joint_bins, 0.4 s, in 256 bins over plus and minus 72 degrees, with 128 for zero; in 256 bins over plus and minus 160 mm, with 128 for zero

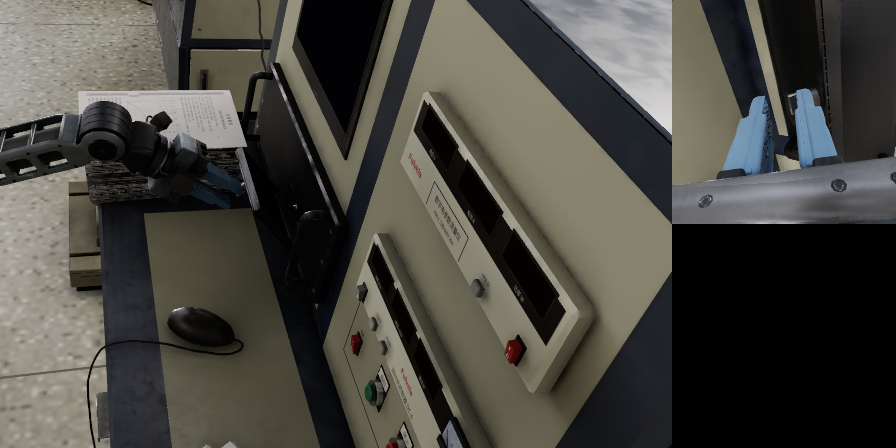R joints 8 43 78 110 147 57 -105, 522 -602 150, -1 -84 -54, 0 -54 84, 23. Torso joints 348. Camera -469 -405 908, 73 -29 -62, -26 -96 14

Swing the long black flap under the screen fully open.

115 116 137 129 132 116 139 60 128
